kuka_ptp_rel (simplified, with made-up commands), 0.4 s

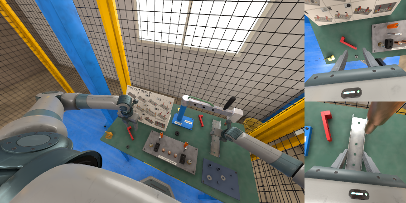R joints 51 44 -85 89 36 -53 65, 664 -309 873, 44 -2 -90, -5 -100 0, 62. L joints 46 62 -72 132 60 -87 68, 403 304 1013, 1 0 -100, 0 -100 0, 60. Torso joints 939. Base. Camera 129 31 1668, 63 26 -73, 39 -92 0

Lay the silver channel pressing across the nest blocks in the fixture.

R: PTP_REL {A1 2.77, A2 1.99, A3 -0.79, A4 5.27, A5 3.70, A6 -2.61, A7 -4.80}
R: GRIP(51.7)
L: PTP_REL {A1 -0.74, A2 4.55, A3 -1.18, A4 0.02, A5 -0.20, A6 4.07, A7 -12.72}
L: GRIP(24.9)
